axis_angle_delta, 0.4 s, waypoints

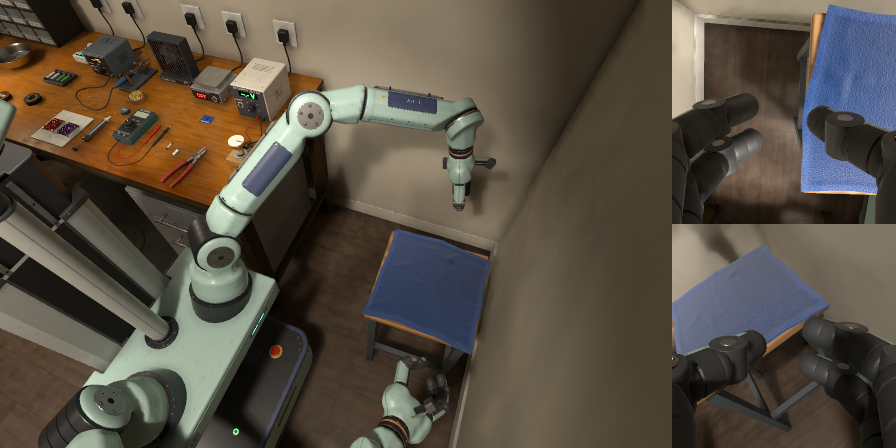R 651 147 683, 22 82 -53, 79 -47 -40, 26, tips 0 -25 176, 15 23 178, -15 23 178. L 608 651 717, 21 1 -98, 14 -99 2, 35, tips 0 29 177, 15 -28 178, -15 -28 179. Camera 578 -98 1588, -26 50 -82, 92 39 -5

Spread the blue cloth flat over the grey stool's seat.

done
